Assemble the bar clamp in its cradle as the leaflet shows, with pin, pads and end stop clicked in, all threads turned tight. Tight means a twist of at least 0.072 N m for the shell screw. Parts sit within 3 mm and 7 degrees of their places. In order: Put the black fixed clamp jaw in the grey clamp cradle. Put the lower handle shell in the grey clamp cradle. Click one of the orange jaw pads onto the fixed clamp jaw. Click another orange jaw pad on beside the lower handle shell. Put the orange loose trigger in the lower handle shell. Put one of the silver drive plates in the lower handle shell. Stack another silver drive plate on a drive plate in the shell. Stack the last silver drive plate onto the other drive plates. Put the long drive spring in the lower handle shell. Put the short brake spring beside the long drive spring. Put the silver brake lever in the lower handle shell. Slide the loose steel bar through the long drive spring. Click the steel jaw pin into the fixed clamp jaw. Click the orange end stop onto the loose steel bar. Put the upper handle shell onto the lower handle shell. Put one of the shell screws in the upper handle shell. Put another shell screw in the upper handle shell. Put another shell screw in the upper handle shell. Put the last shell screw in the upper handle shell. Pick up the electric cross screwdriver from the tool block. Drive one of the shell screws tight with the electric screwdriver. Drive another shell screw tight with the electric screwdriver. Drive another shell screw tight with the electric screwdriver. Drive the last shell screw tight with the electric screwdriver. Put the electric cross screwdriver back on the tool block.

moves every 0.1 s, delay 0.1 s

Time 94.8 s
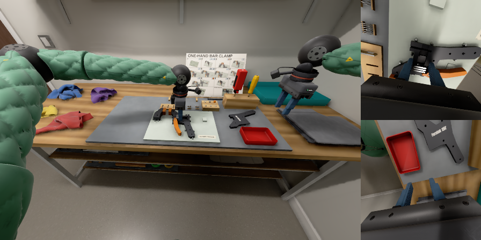C539 R607573354500600500506500600043e688528258 L500598376500600500496500400040e378525350 E503538

L499492499
L501487502
L503483508
L507485518500500500497
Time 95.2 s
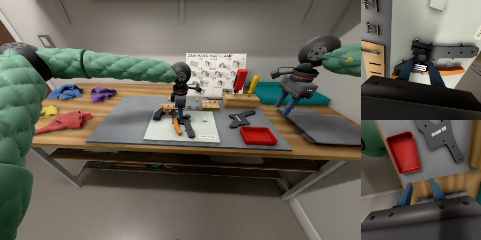C539 R607573354500600500506500600043e688528258 L501595377500600500496500400040e378524350 E503538

L512491532
L517497543e530504515
L520499549e535506517
L520499549e535506516
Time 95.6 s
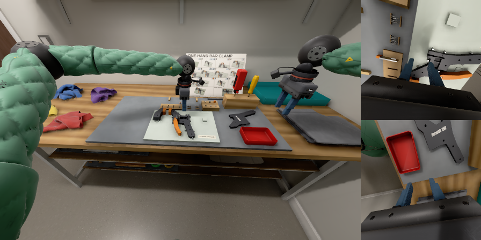C539 R607573354500600500506500600043e688528258 L506592391500600499496499400037e385524353 E503538

L518500545
L514502534
L508508520
L503510509
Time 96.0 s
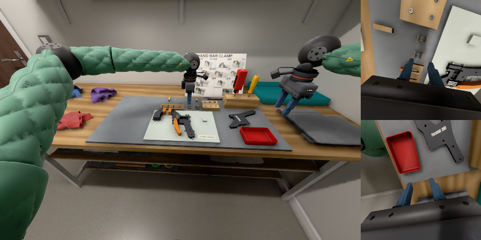C539 R607573354500600500506500600043e688528258 L513593407500600499496499400037e396526358 E503538

hold
hold
L499499499
hold
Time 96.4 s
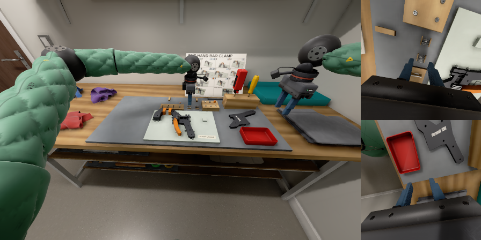C539 R607573354500600500506500600043e688528258 L514596409500600500496500400037e398527359 E503538

L499499499
hold
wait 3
L499506498501501500500
L499513498
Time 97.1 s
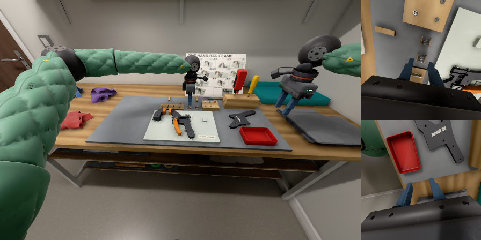C539 R607573354500600500506500600043e688528258 L514596409500600500495500400037e398528359 E503538

L498517498500501500500
L499515499
L499509499
hold
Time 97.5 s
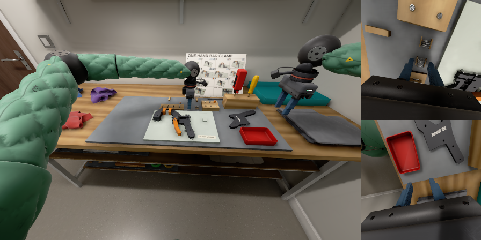C539 R607573354500600500506500600043e688528258 L514603408500600500494500400037e398531360 E503538

hold
L499498499500500500478
hold
hold
hold
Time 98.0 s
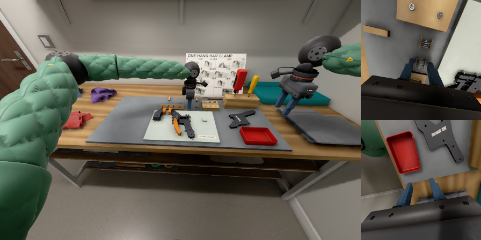C539 R607573354500600500506500600043e688528258 L514603409500600500494500400025e398531360 E503538

L499497499
L499492499
L499487498500500499494
L497482493
